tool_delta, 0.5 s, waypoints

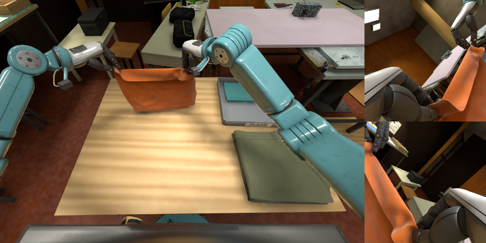R 18 322 468, -17 94 29, -47 -34 82, 0, tips 16 37 125, 21 50 126, 5 51 126. L -245 316 464, 36 84 41, -55 54 -63, 0, tips 15 -39 126, 21 -53 126, 5 -49 127. Base. Head 0 55. Camera 1303, 0 82 57, 100 0 0

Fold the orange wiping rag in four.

R524448523505500500501t504537481i498476488m500487493 L531551513501504504500t504462480i497524487m500514492 B500500500 E500500
